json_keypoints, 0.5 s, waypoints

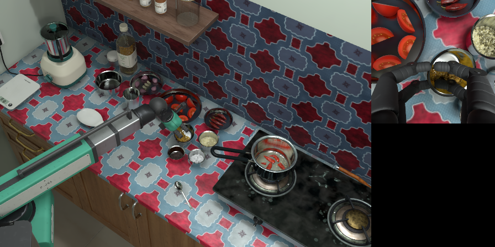R 416 -650 839, 21 -37 -91, -87 -49 0, 2, tips 19 -9 130, 18 9 129, -18 10 132, -18 -9 130. Camera -875 -470 2481, 62 -10 -78, -16 -99 0
{"arm": {"points": [391.1, -606.3, 948.3, 425.4, -644.7, 839.3, 406.1, -655.5, 839.3], "thumb": [18.5, -9.3, 129.9], "index": [18.4, 8.8, 129.3], "middle": [-18.4, 9.6, 131.5], "ring": [-18.4, -9.3, 130.4]}}

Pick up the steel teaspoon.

{"arm": {"points": [401.7, -626.2, 940.0, 422.8, -642.9, 822.7, 405.4, -652.7, 822.6], "thumb": [18.5, -2.4, 124.9], "index": [18.4, -1.7, 123.2], "middle": [-18.4, -5.2, 122.2], "ring": [-18.4, 4.7, 122.2]}}
